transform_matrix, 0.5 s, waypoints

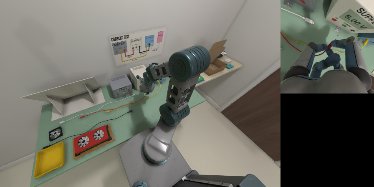R 462 -167 91, 31 -12 -94, -37 -93 -1, 1, tips 0 -11 158, 30 0 156, 0 8 156, 23 0 98. Base. Head -28 51. Camera 7 128 736, 55 -29 -78, -46 -89 0
matrix: 0.875 -0.372 0.310 0.462 -0.353 -0.928 -0.117 -0.167 0.331 -0.007 -0.943 0.091; gripper: 0.001; thumb: 0.000 -0.011 0.158; index: 0.030 0.000 0.156; middle: 0.000 0.008 0.156; ring: 0.023 0.000 0.098
base: 0.000 0.000 0.000
head: -0.482 0.897

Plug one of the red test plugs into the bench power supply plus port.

matrix: 0.906 -0.046 0.420 0.473 -0.044 -0.999 -0.016 -0.163 0.420 -0.003 -0.907 0.082; gripper: 0.000; thumb: 0.000 0.002 0.151; index: 0.031 0.000 0.156; middle: 0.000 -0.007 0.147; ring: 0.023 0.000 0.099
head: -0.480 0.897
